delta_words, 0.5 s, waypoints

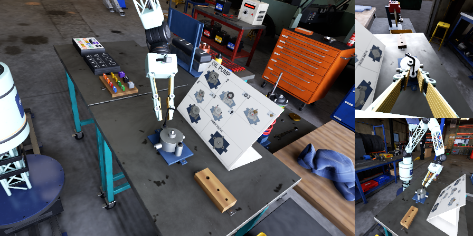R 29 521 694, 19 72 -67, -96 1 -27, 28. Base. Camera 631, 10 61 79, 99 -16 0

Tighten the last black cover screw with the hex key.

R left 43 up 48 away 14 tipnear 1 ccw 9 open 37 B500500500
